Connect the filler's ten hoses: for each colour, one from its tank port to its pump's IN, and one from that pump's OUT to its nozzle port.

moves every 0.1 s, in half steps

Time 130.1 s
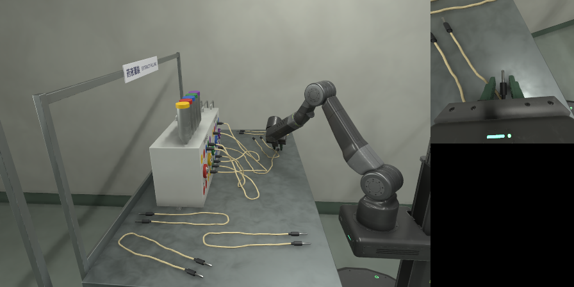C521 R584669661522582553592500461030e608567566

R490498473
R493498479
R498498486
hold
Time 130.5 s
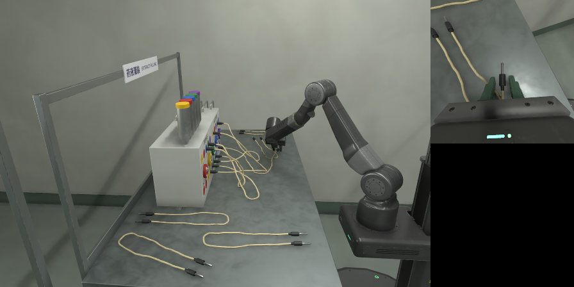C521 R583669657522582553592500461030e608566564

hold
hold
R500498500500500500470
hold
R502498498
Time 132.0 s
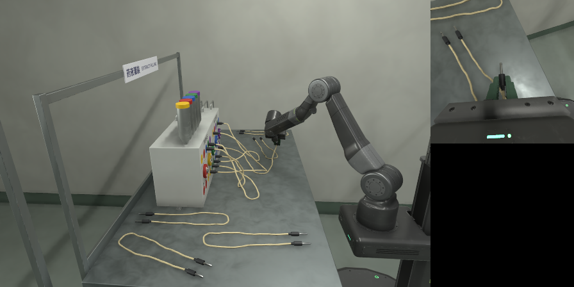C521 R582657656521582553593500464013e611560558

R465418448502468500500
R455434433502460500500
R448450428500456500500
R443466425500454500500
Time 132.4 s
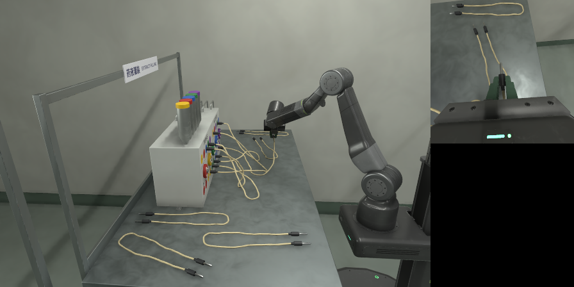C521 R572642643505581558600500492013e617551544

R443472423500452500500
R443474423500452500500
R445474421500452500500
R443476421500452502500
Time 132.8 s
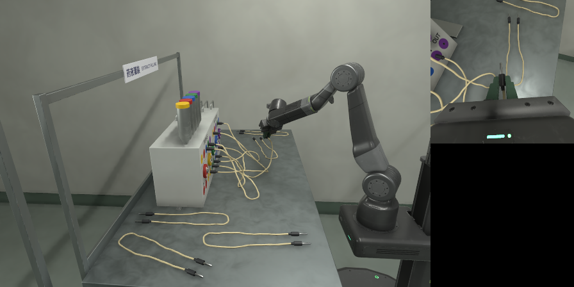C521 R560636626484581556596499528013e623545533

R443476423500452502500
R445476423500452500500
R445474423500452500500
R443474423500452502500
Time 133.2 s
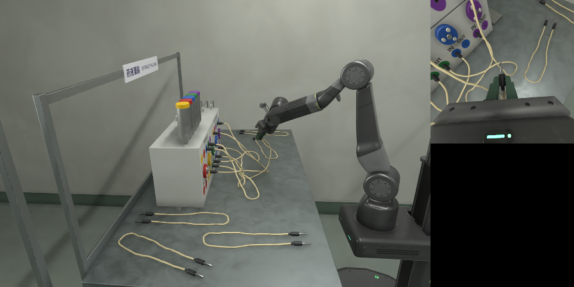C521 R547631609464580547579500561013e628542525

R443474423500452502500
R443474423500452500500
R443474423500452500500
R441476423500452502500
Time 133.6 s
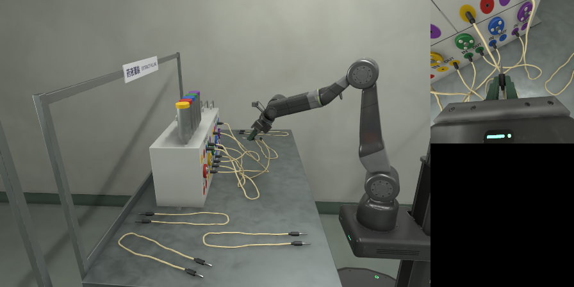C521 R534625592449580532552499585013e630541521

R438476426498452502500
R426478433500454500500
R418482443500460500500
R412490463498472502500
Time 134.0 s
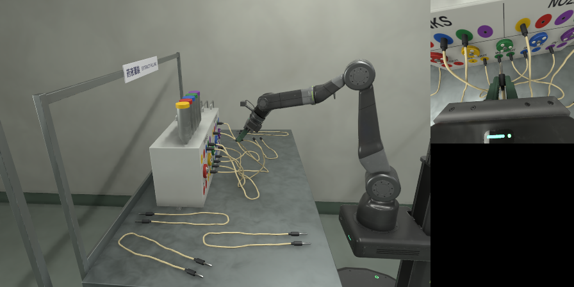C521 R518621577441580513521500598013e625542521

R417496483498484502500
R439500496500494500500
R464500501
R484498502
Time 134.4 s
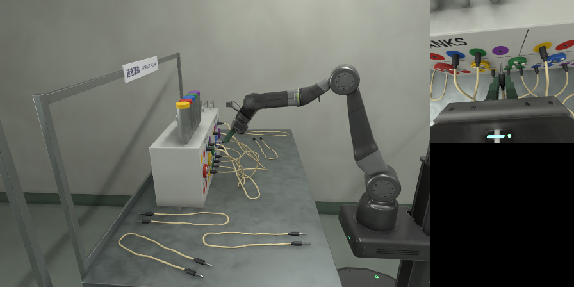C521 R503621575440580508513500599013e614546523

hold
hold
hold
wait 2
R504500499
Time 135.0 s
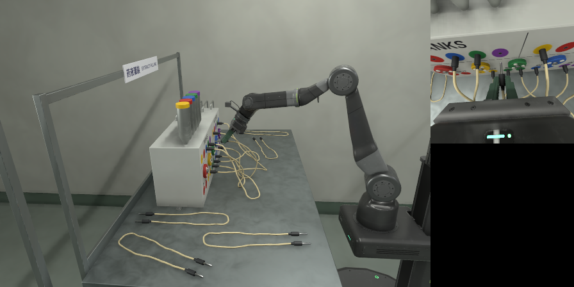C521 R503621575440579508514500599013e614547524

hold
R502498500
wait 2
R496494501
R488490502
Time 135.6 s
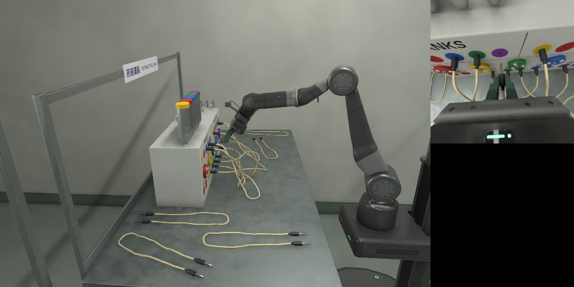C521 R502621575440579508514500599013e613547524

R482492500
R478494501
R480494503500500502500
R482496502
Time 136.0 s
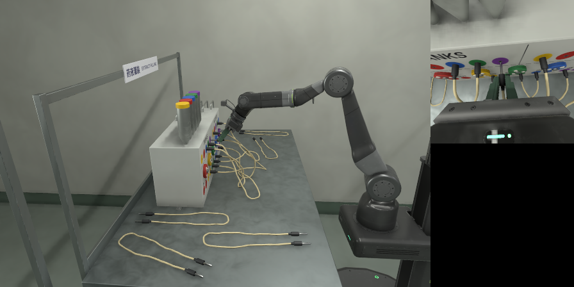C521 R497620576440579508514500599013e610548525

R478498501
R468498504500500502500
R468498504501500506500
R466498505501500508500
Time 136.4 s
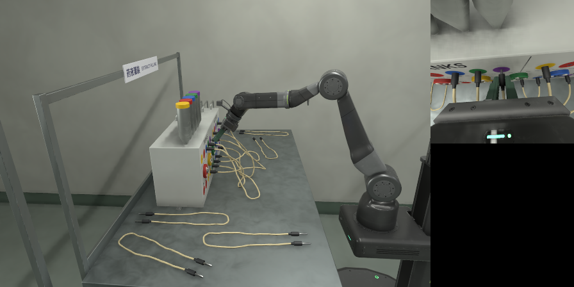C521 R492619577439579507513501599013e606551526

R461498507
R457498508503502504500
R467498507503502508500
R469498506504500516500
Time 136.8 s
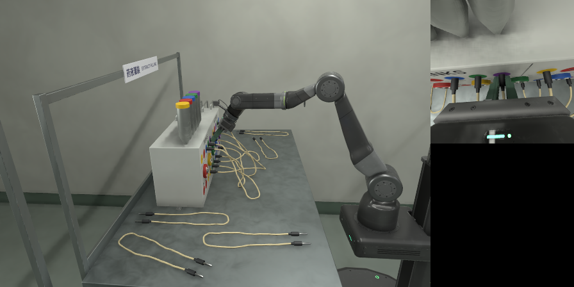C521 R490619577440579507513501599013e602553527

R469498506504500512500
R473498506503502506500
R490498503502502502500
R508498501502500500500
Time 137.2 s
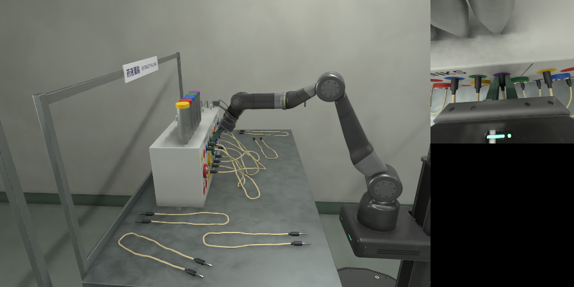C521 R489619577439579508513501599013e603552527

R512498500
hold
hold
R508498499500500498517
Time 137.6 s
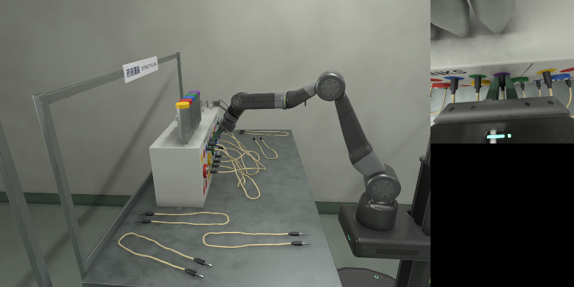C521 R489619577439579508513500599013e604552526

hold
hold
hold
hold
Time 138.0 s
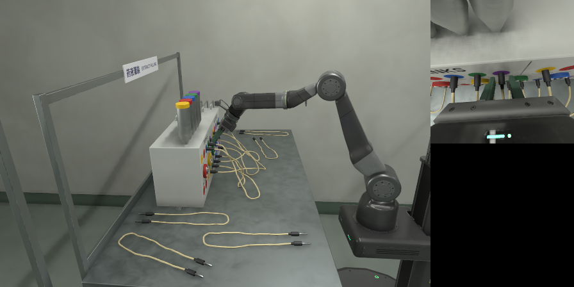C521 R491619577439579508513500599030e604551526

hold
R504498497
R514492498
R525484495500500498500
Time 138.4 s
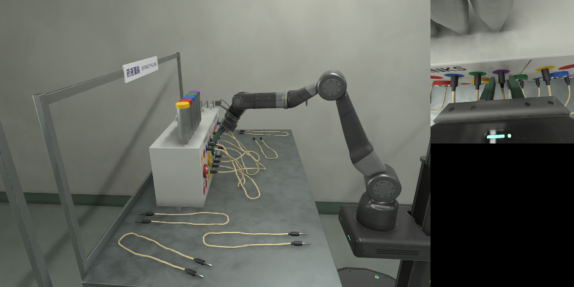C521 R492619577440579508513500599030e605551526

R549474487499496494500
R567468477499490492500
R573474460499476490500
R569486442501462490500
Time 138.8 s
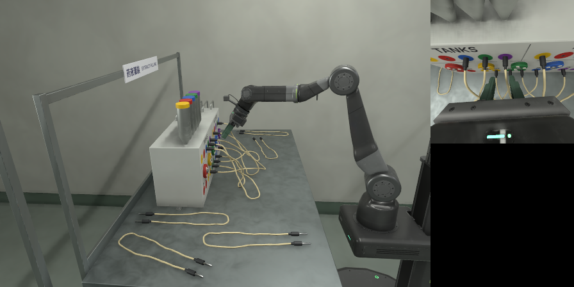C521 R505613572443582502504500600030e615546523

R558498434501454490500
R549506427501448490500
R538514426501446492500
R535518427501444494500
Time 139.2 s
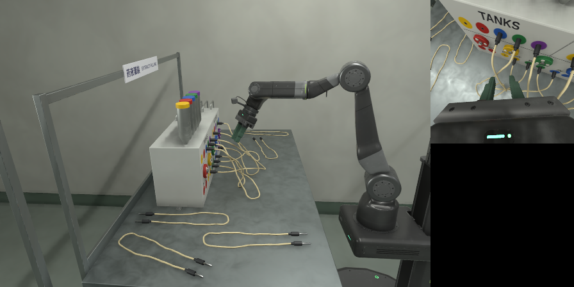C521 R515615556452586483466500594030e622543520

R532518425503444494500
R532518425503444494500
R532518425503446494500
R533518427503446494500
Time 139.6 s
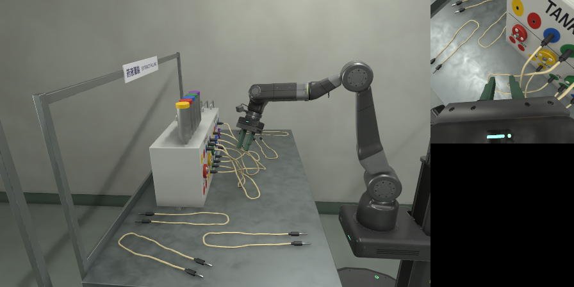C521 R522619540467589468430500572030e622542518

R533518427503444496500
R531520427506444497500
R533518427506446497500
R533516427506446497500
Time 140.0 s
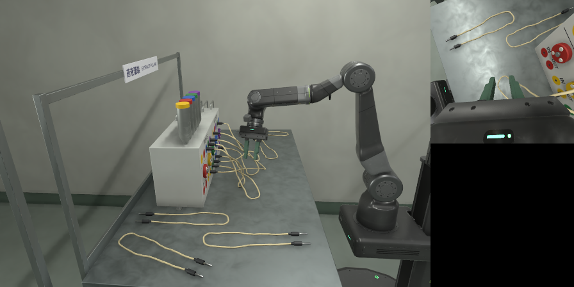C521 R528623526482591462409500541030e622542514

R533518427506446497500
R533520427506446497500
R531518429506446499500
R531518429506446501500
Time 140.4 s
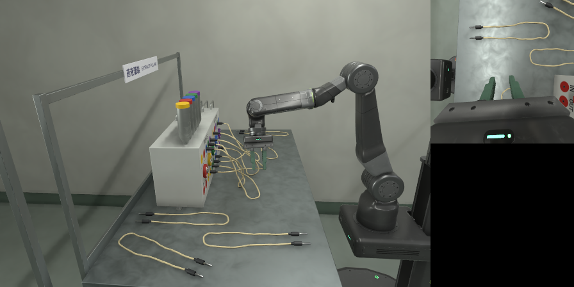C521 R536628508502593463400500495030e621543509

R533518427506446501500
R533518429506446501500
R533518429504446501500
R531518429504446503500
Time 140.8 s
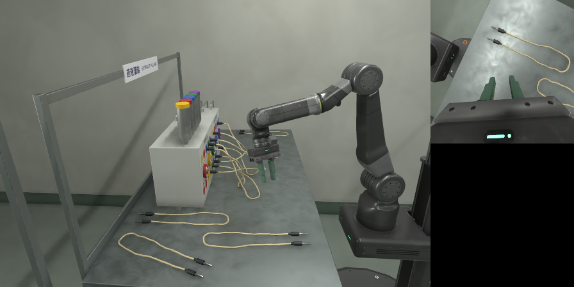C521 R542632494514594470409500459030e621543503

R531518429504446503500
R531518429504446503500
R531518431505446505500
R531518431503446506500
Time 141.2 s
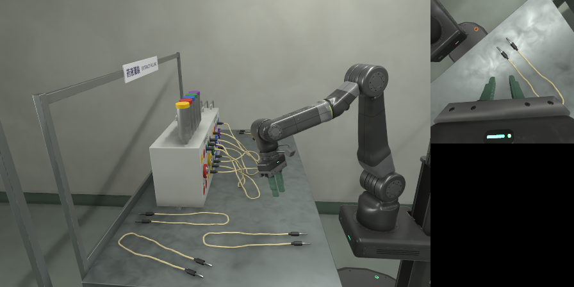C521 R550637476522596483438500422030e621543497

R531520431503448504500
R531524431503448506500
R531530431501448506500
R530538435501450506500
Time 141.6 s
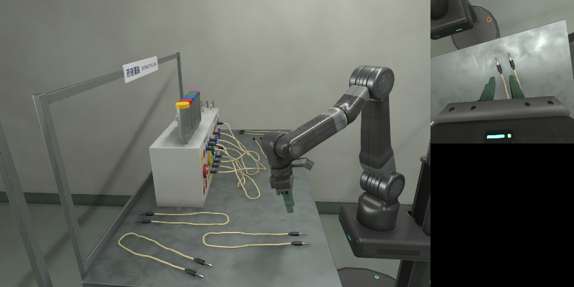C521 R556642460523597494475500403030e622544489

R521548449501460504500
R516556466498474502500
R508548485498488502500
R504532497
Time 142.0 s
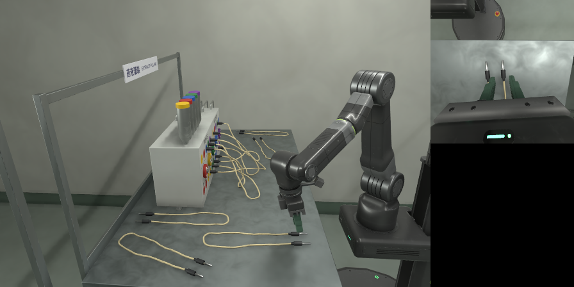C521 R560654452521598500496500400030e620546483

R502516502
hold
hold
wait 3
R501498504
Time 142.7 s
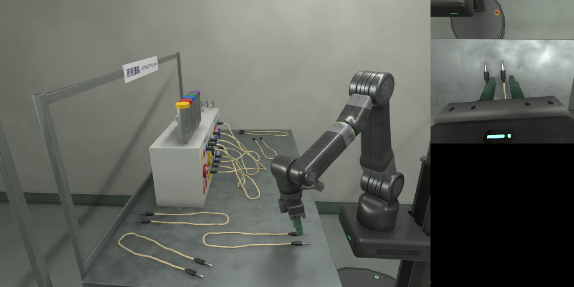C521 R560656452521598499496500400030e619546482

hold
R500498502
hold
hold
R502504502499498490500
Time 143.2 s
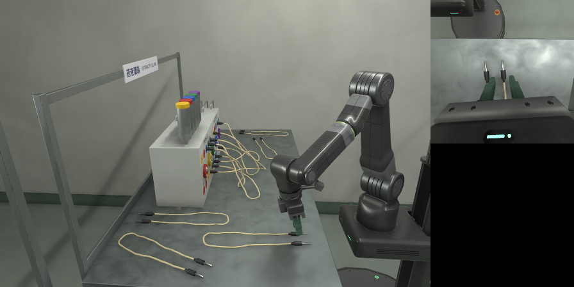C521 R560656452521598499496500400030e619546482

R502512502499500478500
R500522502499500466500
R502530500498500456500
R500538502498500458500
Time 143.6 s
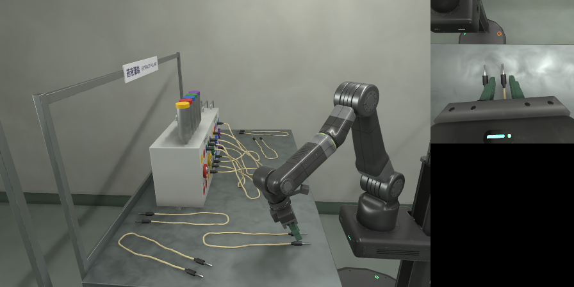C521 R560660452544590499496500400030e606554478

R500540502498500468500
R502534502498502482500
R504524501
R502510502500500500500
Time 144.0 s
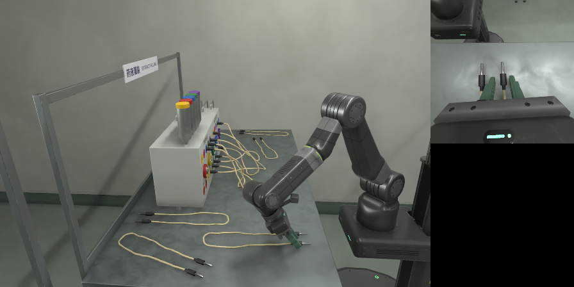C521 R560668452558582497496500400030e595561474

R502502502
hold
hold
R502498502500500500470
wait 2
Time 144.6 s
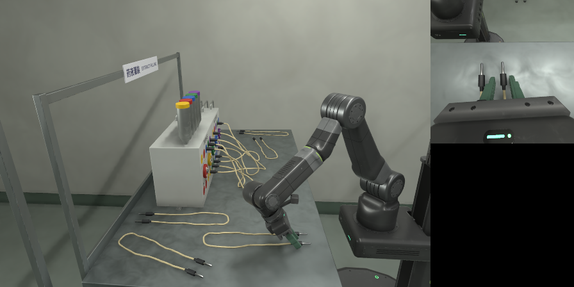C521 R560669452558582498496500400022e595561474

hold
hold
hold
R502496502500500502500
R502486502501500504500
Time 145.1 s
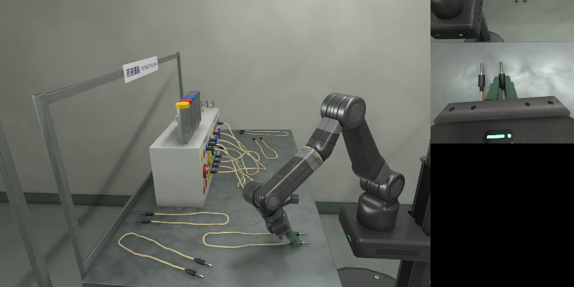C521 R560668452557582498496500400013e595561474

R502472502501500508500
R500448502500502514500
R499428506501506520500
R494418519503520522500
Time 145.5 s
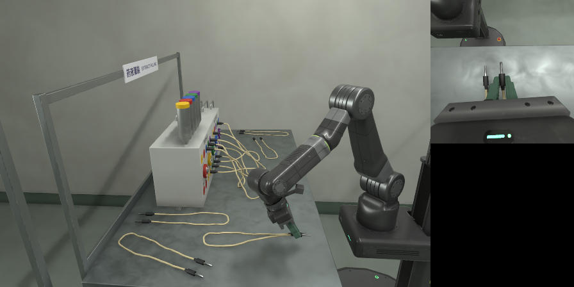C521 R559658453549587497494500400013e604554478

R486422534502536518500
R478444545501550510500
R475466552500558502500
R473482554500562498500
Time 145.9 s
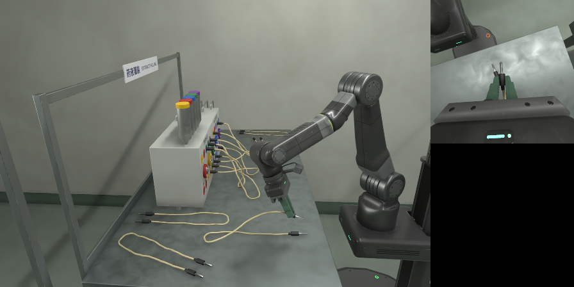C521 R555645461538591483459500409013e613547489

R473488554500562498500
R473492554498560498500
R473492554498560498500
R475490554498562498500
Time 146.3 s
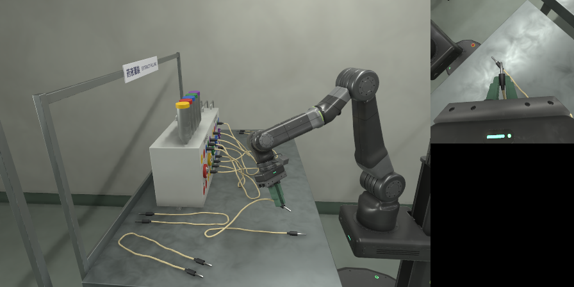C521 R548643473527590466422500438013e614545498

R475490554496562499500
R473492554496562501500
R473494552496562501500
R475494552496560501500
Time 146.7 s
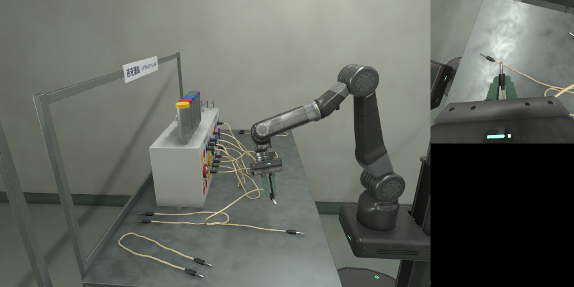C521 R542642485508588454402500482013e618544504

R473494554498560500500
R473498554496562501500
R473500554496562501500
R475502554496560503500
